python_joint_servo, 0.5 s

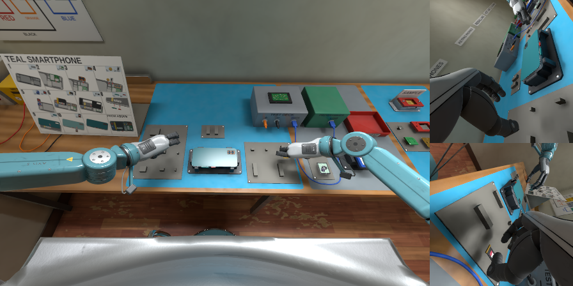R joints 13 53 -24 100 85 -50 -88, 439 -275 24, 41 3 -91, 2 100 5, 13, tips 17 27 106, 17 67 108, 6 43 74. L joints 68 63 -108 122 -29 -27 71, 439 165 79, 50 -9 -86, -46 81 -36, 51, tips 15 -14 125, 21 -80 125, 4 -80 126. Torso joints 306. Base. Head 0 58. Camera 138 0 587, 53 0 -85, 0 -100 0
right.servo_j([0.223, 0.918, -0.421, 1.753, 1.491, -0.877, -1.544])
right.gripper.move(0.013)
right.move_thumb(0.017, 0.027, 0.106)
right.move_index(0.017, 0.067, 0.108)
right.move_middle(0.006, 0.043, 0.074)
left.servo_j([1.195, 1.092, -1.885, 2.122, -0.510, -0.477, 1.247])
left.gripper.move(0.051)
left.move_thumb(0.015, -0.014, 0.125)
left.move_index(0.021, -0.080, 0.125)
left.move_middle(0.004, -0.080, 0.126)
torso.move(0.306)
base.move(0.000, 0.000, 0.000)
head.move(0.001, 1.013)

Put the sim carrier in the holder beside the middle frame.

right.servo_j([0.226, 0.878, -0.445, 1.683, 1.490, -0.870, -1.610])
left.gripper.move(0.050)
left.move_index(0.021, -0.079, 0.125)
head.move(0.002, 1.010)
